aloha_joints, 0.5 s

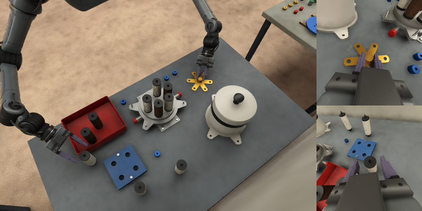R joints -10 44 19 92 -52 -5 37, 515 -469 153, 75 34 -57, 41 -91 0, 64. L joints 16 48 -37 77 -39 14 26, 516 266 30, 44 -69 -57, -84 -54 0, 25. Torso joints 484. Base. Camera 913 -360 994, -38 30 -88, 63 78 -1
[0.282, 0.843, -0.645, 1.345, -0.678, 0.244, 0.451, 0.26, -0.181, 0.771, 0.336, 1.608, -0.908, -0.088, 0.652, 0.68, 0.484, 0.000, 0.000, 0.000]

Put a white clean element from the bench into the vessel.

[0.283, 0.841, -0.646, 1.343, -0.680, 0.242, 0.452, 0.00, -0.110, 0.737, 0.240, 1.498, -0.850, -0.081, 0.567, 0.68, 0.484, 0.000, 0.000, 0.000]
